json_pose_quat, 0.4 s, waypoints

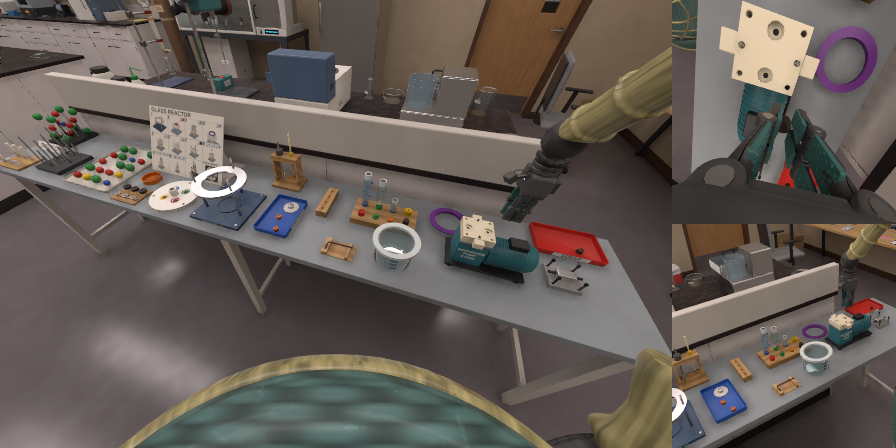R 659 -528 197, 0 0 -100, 95 -33 0, 15. Base. Head 0 46. Camera 131 0 694, 70 0 -72, 0 -100 0
{"arm": {"position": [0.659, -0.528, 0.197], "rotation": [0.002, -0.814, -0.580, 0.001], "gripper": 0.015}, "base": [0.000, 0.000, 0.000], "head": [0.001, 0.801]}

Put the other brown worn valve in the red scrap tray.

{"arm": {"position": [0.666, -0.674, 0.196], "rotation": [-0.002, -0.814, -0.580, 0.001], "gripper": 0.009}}
